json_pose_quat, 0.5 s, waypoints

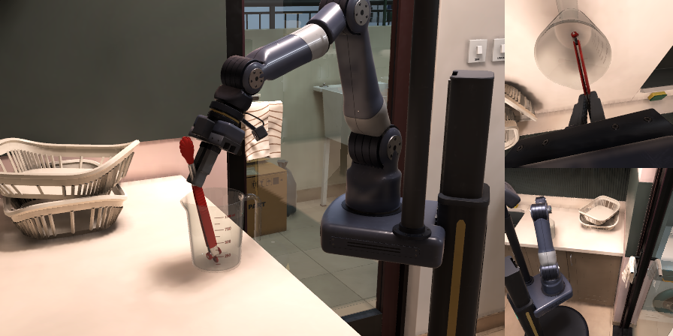R 323 528 192, 27 44 -86, -86 51 -1, 9. Camera -166 1475 520, 35 -89 -28, -93 -36 -1
{"arm": {"position": [0.323, 0.528, 0.192], "rotation": [0.236, -0.477, 0.837, 0.128], "gripper": 0.009}}

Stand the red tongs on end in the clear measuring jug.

{"arm": {"position": [0.324, 0.528, 0.192], "rotation": [0.236, -0.476, 0.837, 0.129], "gripper": 0.049}}
